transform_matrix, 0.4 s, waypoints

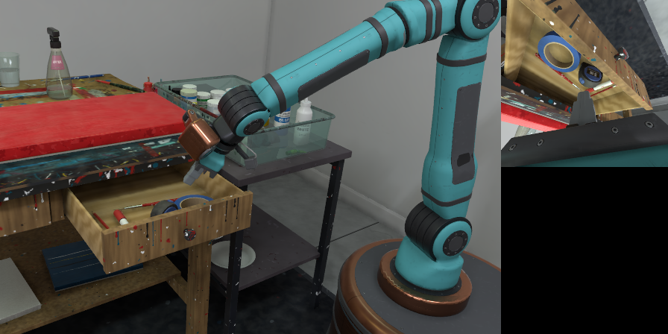R 710 251 143, 52 -16 -84, -14 95 -27, 0. Camera 476 1204 621, 9 -91 -41, -99 -14 8
matrix: -0.843 -0.136 0.521 0.710 -0.256 0.953 -0.164 0.251 -0.474 -0.272 -0.838 0.143; gripper: 0.000

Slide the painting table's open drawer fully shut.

matrix: -0.833 0.262 0.487 0.653 0.160 0.957 -0.242 0.343 -0.530 -0.124 -0.839 0.134
